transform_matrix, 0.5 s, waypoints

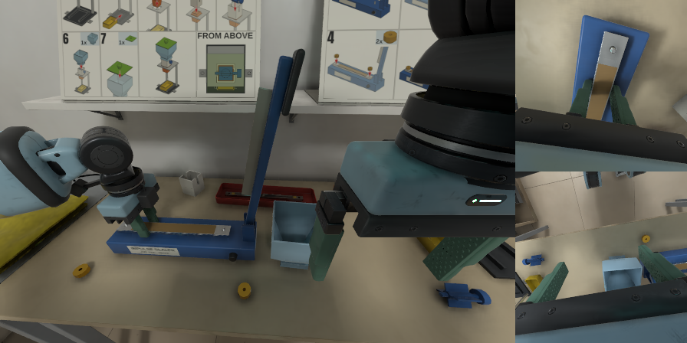R 346 -120 988, 0 0 -100, 0 100 0, 110. L 535 268 814, 1 0 -100, 100 -5 1, 30. Base. Camera 254 0 1156, 84 0 -54, 0 -100 0
right matrix: -1.000 0.000 0.000 0.346 0.000 1.000 0.000 -0.120 0.000 0.000 -1.000 0.988; gripper: 0.110
left matrix: 0.051 0.999 0.012 0.535 0.999 -0.051 -0.001 0.268 0.000 0.012 -1.000 0.814; gripper: 0.030
base: 0.000 0.000 0.000

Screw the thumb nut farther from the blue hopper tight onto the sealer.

right matrix: -1.000 0.000 0.000 0.346 0.000 1.000 -0.001 -0.120 0.000 -0.001 -1.000 0.988
left matrix: 0.046 0.999 0.012 0.535 0.999 -0.046 -0.005 0.268 -0.004 0.012 -1.000 0.824; gripper: 0.040
